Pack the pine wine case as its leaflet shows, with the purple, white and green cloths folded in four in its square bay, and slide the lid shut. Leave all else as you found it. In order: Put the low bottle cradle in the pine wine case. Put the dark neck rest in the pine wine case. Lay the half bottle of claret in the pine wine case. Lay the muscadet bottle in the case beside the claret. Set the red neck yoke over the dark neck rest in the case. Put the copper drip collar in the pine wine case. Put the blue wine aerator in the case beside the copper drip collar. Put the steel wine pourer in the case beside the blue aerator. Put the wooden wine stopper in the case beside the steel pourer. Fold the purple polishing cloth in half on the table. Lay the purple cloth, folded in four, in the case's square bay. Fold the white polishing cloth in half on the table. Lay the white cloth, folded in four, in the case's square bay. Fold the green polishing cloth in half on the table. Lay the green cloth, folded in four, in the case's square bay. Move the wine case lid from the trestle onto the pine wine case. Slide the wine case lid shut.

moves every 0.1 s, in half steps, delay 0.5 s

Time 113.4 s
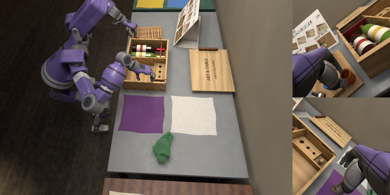C556 R483755455500600500599500510059t515509624i521584625m504584625r488585622e415741401 L458781584507600499401507510000t516460622i517446622m506457573r490460564e382740645

Li498496501
Li499499500
hold
L500504500
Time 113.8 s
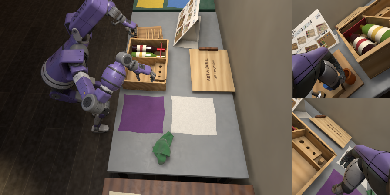C556 R483755455500600500599500510059t515509624i521584625m504584625r488585622e415741401 L458781584507600499401507510000t516463623i517442624m506457573r490460565e382740645

L500516500
L500528500
L501534502
L501532502
L500520500
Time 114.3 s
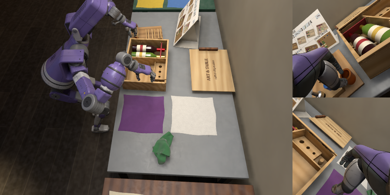C556 R483755455500600500599500510059t515509624i521584625m504584625r488585622e415741401 L458781584507600499401507510006t515468624i515438625m506456574r490460566e382740645

hold
hold
hold
Lt499495500i500504500
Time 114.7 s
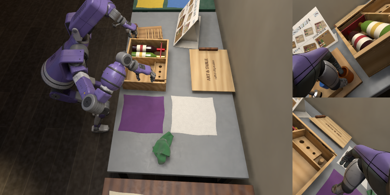C556 R483755455500600500599500510059t515509624i521584625m504584625r488585622e415741401 L458788584507600499401507510006t515468624i515438625m506456574r490460566e381742645

hold
hold
Lt500496500i500504500
Lt500496500i500504500
Lt500496500i500504500
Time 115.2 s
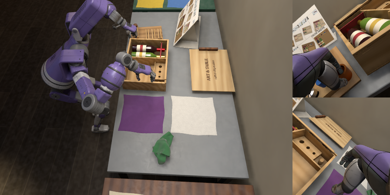C556 R483755455500600500599500510059t515509624i521584625m504584625r488585622e415741401 L458789584507600499401507510003t515466624i516440625m506457574r490460566e381742645

Lt500496500i500504500
Lt501496498i501505498
Lt501491496i502510496m500500497r500500497
Lt502486494i503514494
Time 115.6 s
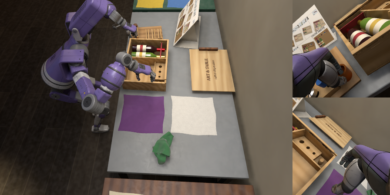C556 R483755455500600500599500510059t515509624i521584625m504584625r488585622e415741401 L458789584507600499401507510000t515462624i516444626m506457574r490460566e381742645

Li502513495m500500497r500500497
Lm500500497r500500497
Lm500500497
Lm500500497r500500497
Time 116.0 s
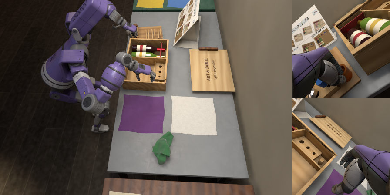C556 R483755455500600500599500510059t515509624i521584625m504584625r488585622e415741401 L458789584507600499401507510000t515461624i516445625m506456574r490460565e381742645

hold
R500500493 L500494500m500500497r500499497
R501500483 L500482500
R503500469 L500466500
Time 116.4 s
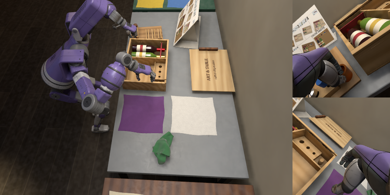C556 R483755455500600500599500510059t515509624i521584625m504584625r488585622e415741401 L458789584507600499401507510000t515460624i516446625m506456569r490460561e381742645

R506500458 L503454501m500500497r500499498
R505500446 L507442500
R506500433e481498493 L513428501e517474496
R508500425e464498486 L516420499t502488496m500499498r500499499
R507502423e461494488 L518420495
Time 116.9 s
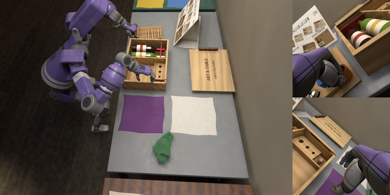C556 R484755451500600500599500510059t515509624i521584625m504584625r488585622e413741400 L458785584507600499401507510000t515460624i516446625m506456566r490459558e381741645

R507500423e468494488 L523430480
R508500425e475496495 L528448455
R507500428 L529468435500502500500
R507502438 L529486425500504500500
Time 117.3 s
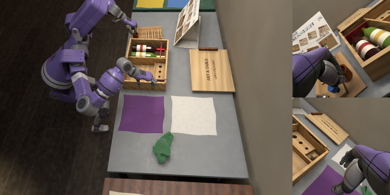C556 R485755437500600500599500510059t515509624i521584625m504584625r488585622e406741397 L461770584507600499401507510000t515460624i516446625m506456563r490458556e385736644

R505500453 L528498423
R502500467 L527502422500502500500
R500500478 L526502420500504500500
R501500490 L526500420
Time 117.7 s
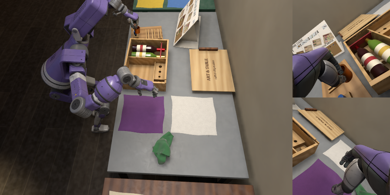C556 R487755423500600500599500510059t515509624i521584625m504584625r488585622e400740395 L465758577507600499401507511000t515460624i516446625m506455563r490457556e398730640

L528500419499504498500e563480443
L528500419e560480438
L526500420499502498500e556484436
L526500420500504500500e552486434
